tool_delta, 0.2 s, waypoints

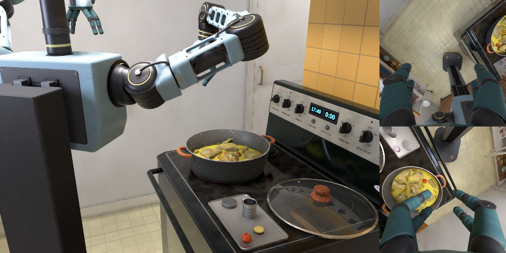R 22 234 1135, -23 97 1, -96 -23 14, 41, tips 19 -29 131, 19 29 131, -19 29 131, -19 -29 131. L -410 75 1313, 0 100 0, 94 0 -34, 112, tips 19 66 131, 19 -66 131, -19 -66 131, -19 66 131. Base. Camera 1535, -1 34 94, 100 2 0

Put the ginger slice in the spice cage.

R523449583482494488501t500500500i500501500m500501500r500499500 L499500500500500500500 B500500500
